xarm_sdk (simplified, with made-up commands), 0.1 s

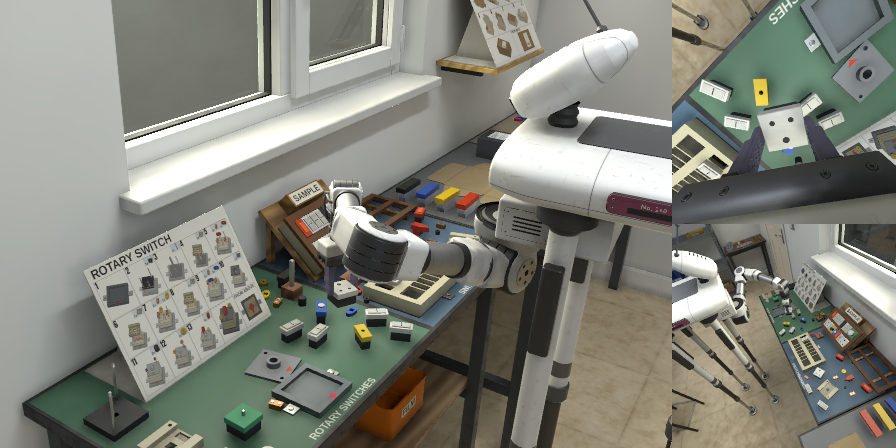R 592 21 148, 0 1 -100, 51 86 1, 53. Base. Camera -72 1303 971, 43 -80 -42, -88 -48 3
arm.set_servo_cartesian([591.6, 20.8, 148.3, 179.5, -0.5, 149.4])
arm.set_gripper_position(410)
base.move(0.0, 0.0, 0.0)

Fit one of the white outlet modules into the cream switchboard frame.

arm.set_servo_cartesian([573.0, -32.6, 148.3, 179.9, -0.3, 155.4])
arm.set_gripper_position(334)
base.move(-0.2, 0.0, 0.0)
